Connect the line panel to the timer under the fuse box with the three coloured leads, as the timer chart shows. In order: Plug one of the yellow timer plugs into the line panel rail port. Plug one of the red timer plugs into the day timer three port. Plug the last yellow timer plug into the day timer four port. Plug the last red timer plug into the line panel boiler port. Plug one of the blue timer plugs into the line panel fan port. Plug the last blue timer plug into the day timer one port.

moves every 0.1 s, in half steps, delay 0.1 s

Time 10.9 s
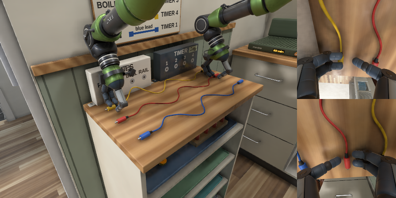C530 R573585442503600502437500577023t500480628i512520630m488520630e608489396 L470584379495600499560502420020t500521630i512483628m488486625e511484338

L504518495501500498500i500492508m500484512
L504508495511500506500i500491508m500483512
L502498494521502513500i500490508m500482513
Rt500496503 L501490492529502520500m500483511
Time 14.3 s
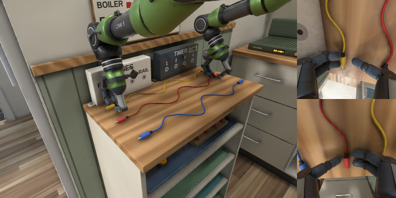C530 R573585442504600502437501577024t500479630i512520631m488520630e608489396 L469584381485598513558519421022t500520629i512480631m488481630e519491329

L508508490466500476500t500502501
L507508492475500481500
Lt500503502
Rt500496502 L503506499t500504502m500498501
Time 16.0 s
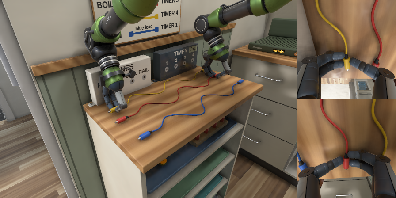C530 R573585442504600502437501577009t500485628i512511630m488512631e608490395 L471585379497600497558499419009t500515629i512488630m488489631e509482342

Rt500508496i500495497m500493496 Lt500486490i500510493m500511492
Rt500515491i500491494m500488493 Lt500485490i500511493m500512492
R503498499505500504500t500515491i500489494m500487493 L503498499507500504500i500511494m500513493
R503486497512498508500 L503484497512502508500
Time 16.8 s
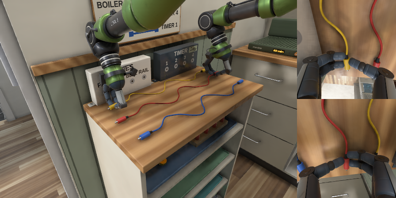C530 R573581442492599514431484571005t500487626i512509629m488511630e620496381 L471581380489599511551515415006t500513626i512490629m488490630e524493325

R491446497529452531500 L533430514540546520500
R483448500526448528500 L539428522536550519500
R478456503521444524500 L545436530529554514500
R473464504516442520500 L550446534523556512500
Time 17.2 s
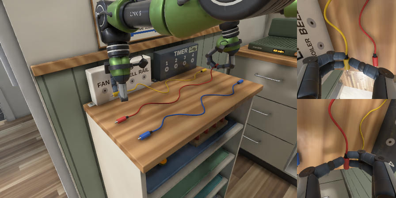C530 R570572442468592524419460544005t500487626i512509630m488511630e629498370 L477568383485592537524540411006t500513626i512490629m488490630e536498311

R472474503512438515500 L553462537516560508500
R470482502508436509500 L557472538511560506500
R467488504505436504500 L560484540505562504500
R465494503504436501500 L562492542503562503500
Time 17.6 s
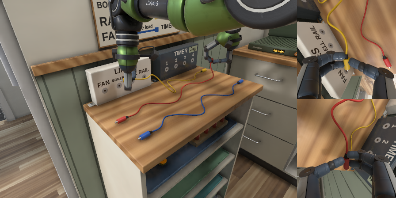C530 R564567442453587515413452509005t500487626i512509630m488511630e629498370 L487562390496587549490548413006t500513626i512490629m488490630e540498307

R465500505503436499500 L559500543499562502500
R466504505503436497500 L557506543497562501500
R466508507502436494500 L553514543495562502500
R465512509501436492500 L548524544493562502500
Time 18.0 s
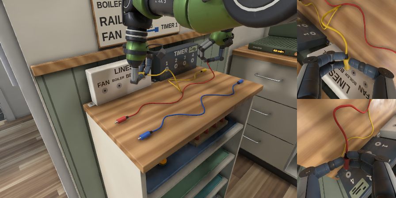C530 R558567443452587497416453474005t500487626i512509630m488511630e625497375 L497562398513588546458547423006t500513626i512490629m488490630e539498311

R464520513499436489500 L538538545491560501500
R463530517500438487500 L526554547489558502500
R465532522499450489500 L510556544491546501500
R469528523501466492500 L497548541493532502500
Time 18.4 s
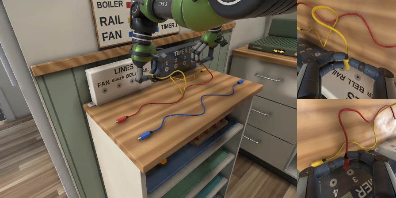C530 R552571445462590480429457444005t500487626i512509630m488511630e616494385 L504570406527590534432542440006t500513626i512490629m488490630e535496322

R480518516501482496500 L493530527496518501500
hold
hold
hold
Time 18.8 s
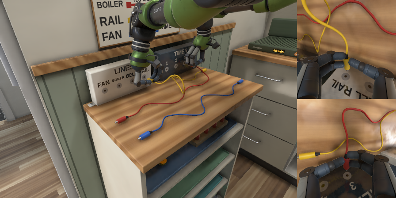C530 R548575448467591476435459436005t500487626i512509630m488511630e612493389 L503575411530591528425541447006t500513626i512490629m488490630e532494327

hold
hold
hold
R499500502
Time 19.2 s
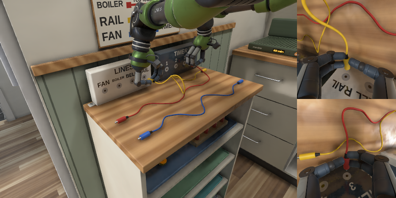C530 R548575448467591476434459436005t500487626i512509630m488511630e612493389 L503575410530591528425541447006t500513626i512490629m488490630e532494327

R499500502 L498500499
hold
hold
R501498498
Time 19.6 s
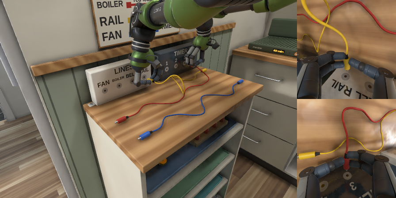C530 R548575448467591476434459436005t500487626i512509630m488511630e612493389 L502575411530591528425541447006t500513626i512490629m488490630e532494328

hold
hold
R494496504499498497500 L496496507505508504500
R489494509 L491496514510514508500
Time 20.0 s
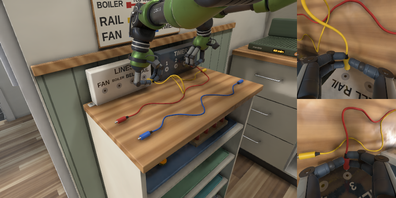C530 R548575448467591476434459436005t500487626i512509630m488511630e611493389 L502575410530591528425541447006t500513626i512490629m488490630e532494328

R484494516499498497500 L487496519510514508500
R486496516498498499500 L487496519506510506500
R487496514 L488496517
R490498511 L490498511
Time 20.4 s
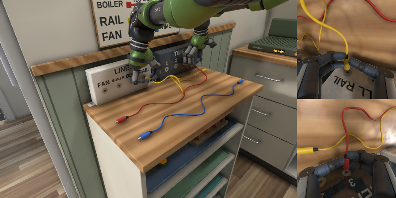C530 R545574451468591475435459436005t500487626i512509630m488511630e607490393 L500574414528591530420540455006t500513626i512490629m488490630e532493329

R494498506
hold
L499498504
hold
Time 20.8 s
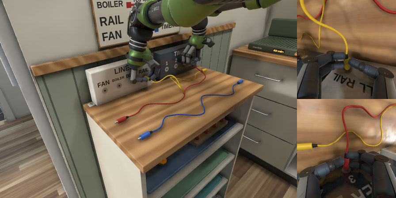C530 R545574452468591474435459436005t500487626i512509630m488511630e607489394 L499574415528591530420540455005t500512626i512490629m488490630e531493330

hold
R497498503 L497498503
R496498507 L496496505
R495498509 L493496508
